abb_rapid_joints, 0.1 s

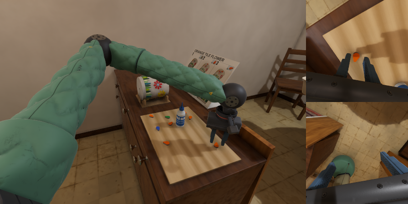R joints 146 67 -126 107 113 -100 36, 651 -473 1131, 0 0 -100, 0 -100 0, 110. L joints 106 33 -108 118 -83 76 -90, 642 31 844, 0 0 -100, -15 99 0, 31. Torso joints 504. Base. Head 30 30. Camera 139 42 1287, 74 43 -51, 50 -87 -1
T_ROB_R: MoveAbsJ [145.6,66.8,-125.5,106.9,113.4,-100.2,35.7], vmax, fine, tool0;
T_ROB_R: g_MoveTo 110.0;
T_ROB_L: MoveAbsJ [105.9,33.1,-107.7,117.9,-82.6,76.0,-89.6], vmax, fine, tool0;
T_ROB_L: g_MoveTo 31.0;
Set_torso [503.7];
Set_base [0.0,0.0,0.0];
Set_head [29.9,30.5];

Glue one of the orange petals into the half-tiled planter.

T_ROB_L: MoveAbsJ [104.8,32.7,-108.2,117.7,-83.9,75.3,-89.9], vmax, fine, tool0;
